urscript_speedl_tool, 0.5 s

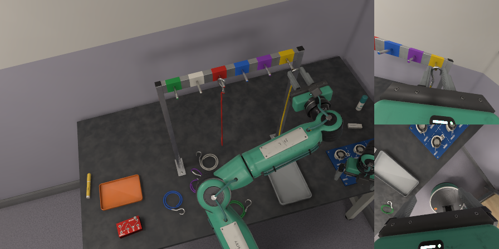R 494 1140 474, 0 100 0, 93 0 -37, 110. L 266 781 693, -24 1 97, 96 -13 24, 28. Camera 1365, -8 83 56, 99 10 0

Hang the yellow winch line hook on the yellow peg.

speedl(in_tool([0.000, 0.000, 0.000, 0.00, 0.00, 0.00]), a=5) # right
rq_move(0) # right
speedl(in_tool([-0.002, 0.000, 0.061, 0.00, 0.00, 0.00]), a=5) # left
rq_move(254) # left
